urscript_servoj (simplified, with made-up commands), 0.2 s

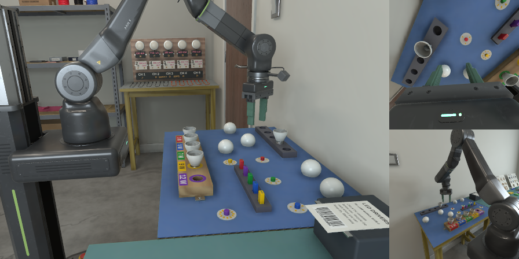R joints -3 46 79 0 55 53, 605 -39 914, -1 0 -100, -76 -65 1, 58. Torso joints 472. Base. Camera 316 -899 1148, 10 95 -29, 99 -11 -2
servoj([-0.0483, 0.8083, 1.3719, -0.0018, 0.9680, 0.9165])
rq_move(120)
set_torso([0.472])
set_base([0.000, 0.000, 0.0000])

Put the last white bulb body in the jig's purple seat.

servoj([-0.0652, 0.8902, 1.2017, -0.0005, 1.0513, 0.9321])
